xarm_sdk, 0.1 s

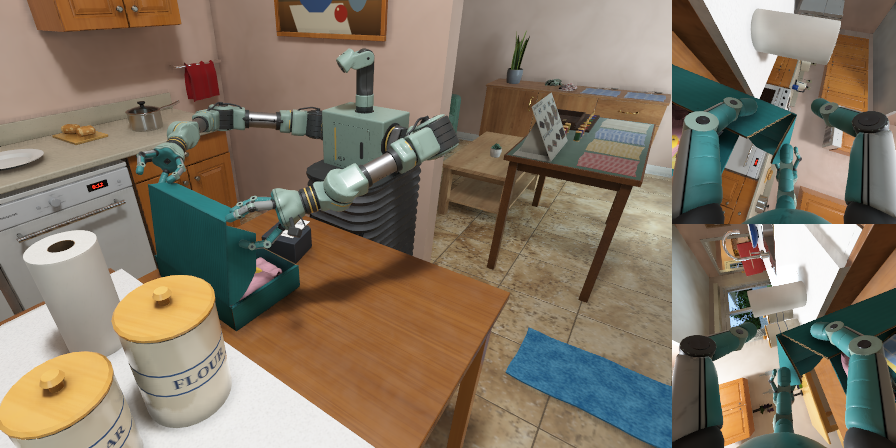R 746 -170 290, 77 59 -24, -53 39 -76, 70, tips 0 -43 146, 37 21 147, -37 22 147. L 747 187 282, 78 -58 -23, 53 40 75, 71, tips 0 43 146, 37 -21 146, -40 -19 146. Base. Camera 1183 840 710, -66 -56 -50, -64 77 -1
right.set_servo_cartesian([746.4, -170.4, 290.2, -107.7, 37.6, -63.8])
right.set_gripper_position(419)
right.move_thumb(0.0, -43.1, 146.5)
right.move_index(37.3, 21.2, 146.5)
right.move_middle(-37.1, 21.7, 146.7)
left.set_servo_cartesian([747.4, 187.1, 282.4, 107.3, 38.1, 63.9])
left.set_gripper_position(423)
left.move_thumb(0.0, 43.1, 146.4)
left.move_index(37.2, -21.2, 146.1)
left.move_middle(-39.9, -18.8, 146.3)
base.move(0.0, 0.0, 0.0)

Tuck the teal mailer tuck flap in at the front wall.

right.set_servo_cartesian([748.2, -170.1, 280.7, -107.8, 37.6, -63.9])
right.set_gripper_position(417)
right.move_thumb(0.0, -43.8, 146.5)
right.move_index(37.1, 21.0, 146.5)
right.move_middle(-37.3, 22.0, 146.7)
left.set_servo_cartesian([748.4, 186.4, 279.5, 107.6, 37.7, 64.2])
left.set_gripper_position(414)
left.move_thumb(0.0, 43.0, 146.3)
left.move_index(37.1, -21.4, 146.1)
left.move_middle(-32.9, -25.8, 146.3)
base.move(0.1, 0.0, 0.0)
